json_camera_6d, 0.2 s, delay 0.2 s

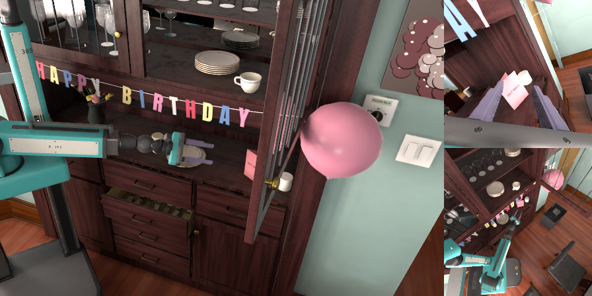R -50 25 1490, 95 16 27, -7 94 -32, 59. Camera 1948, 6 -82 -57
{"arm": {"position": [-0.050, 0.025, 1.490], "rotation": [0.303, -0.287, -0.909, -0.066, 0.945, -0.320], "gripper": 0.059}}

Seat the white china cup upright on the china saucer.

{"arm": {"position": [-0.033, 0.013, 1.439], "rotation": [0.212, -0.389, -0.896, 0.026, 0.919, -0.393], "gripper": 0.061}}
